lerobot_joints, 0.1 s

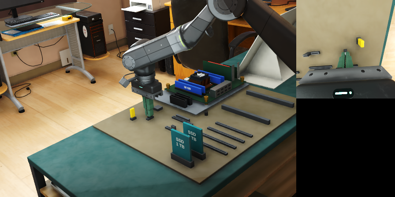R joints -21 61 53 0 66 -68, 701 180 35, 0 0 -100, 100 -1 0, 2. Torso joints 475. Base. Camera -230 970 670, 69 -58 -43, -68 -73 -10
{"j1.pos": -21.3, "j2.pos": 60.7, "j3.pos": 52.8, "j4.pos": 0.0, "j5.pos": 66.4, "j6.pos": -68.0, "grip.pos": 2, "t1.pos": 474.7, "forward.pos": 0.0, "left.pos": 0.0, "turn_left.pos": 0.0}

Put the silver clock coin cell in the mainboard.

{"j1.pos": -21.3, "j2.pos": 58.8, "j3.pos": 51.9, "j4.pos": 0.0, "j5.pos": 69.2, "j6.pos": -68.1, "grip.pos": 0, "t1.pos": 474.8, "forward.pos": 0.0, "left.pos": 0.1, "turn_left.pos": 0.0}
